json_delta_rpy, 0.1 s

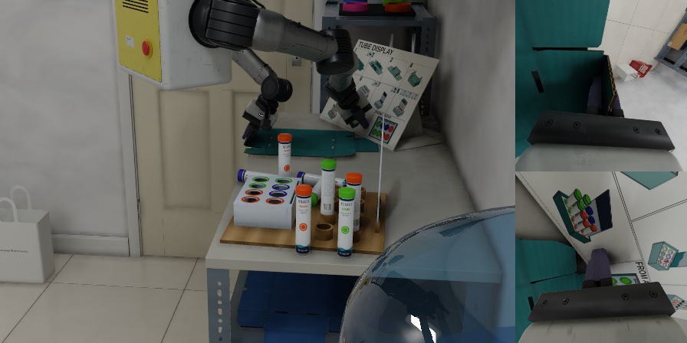R 693 82 908, 64 7 -76, 73 -37 57, 0. L 343 213 888, -39 33 -86, -69 51 51, 5. Base. Camera -741 -1607 1528, 49 80 -34, 85 -52 0

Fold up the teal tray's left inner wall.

{"right": {"grip": 0.05}, "left": {"position": {"x": -9.0, "y": -7.9, "z": -0.1}, "rotation": {"roll": 0.1, "pitch": 0.0, "yaw": 1.7}, "grip": 0.00}}
